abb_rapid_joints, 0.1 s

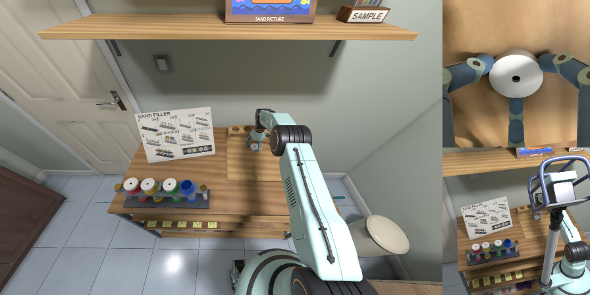R joints 1 72 45 0 59 -135, 682 -13 24, 0 0 -100, -69 72 1, 53, tips 0 -35 147, 30 17 146, -30 17 146. Torso joints 320. Base. Head 0 50. Camera 45 210 768, 64 0 -76, 0 -100 0
MoveAbsJ [1.2,72.3,44.5,0.4,59.3,-135.3], vmax, fine, tool0;
g_MoveTo 53.4;
Set_thumb [0.0,-34.7,146.6];
Set_index [29.7,17.0,146.3];
Set_middle [-30.5,17.5,146.4];
Set_torso [320.4];
Set_base [0.0,0.0,0.0];
Set_head [0.0,49.9];

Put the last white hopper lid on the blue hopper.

g_MoveTo 38.4;
Set_thumb [0.0,-29.6,145.2];
Set_index [23.3,13.7,144.2];
Set_middle [-23.2,13.1,144.1];
Set_base [-0.1,0.2,0.0];
Set_head [-0.2,49.9];
